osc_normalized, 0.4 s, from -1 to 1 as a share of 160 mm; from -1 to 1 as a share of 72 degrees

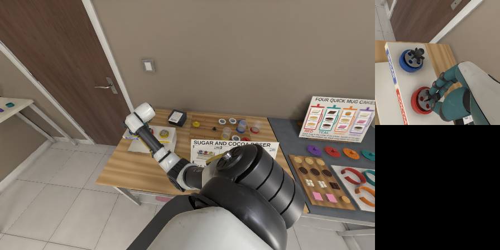R 559 -282 193, -3 -7 -100, 97 -26 -1, 6, tips 14 37 123, 24 57 125, 6 59 124, -10 43 56, -22 41 51. Base. Head -49 47. Camera 38 -61 758, 45 -52 -73, -75 -66 0

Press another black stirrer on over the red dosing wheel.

[0.010, -0.002, -0.001, 0.000, 0.000, 0.000, 1.00, 0.000, 0.000, 0.000, 0.000, 0.000, 0.000, 0.000, 0.000, 0.000, 0.000, 0.000, 0.000, 0.000, 0.000, 0.000, 0.000, 0.000, 0.000, 0.000, 0.000]
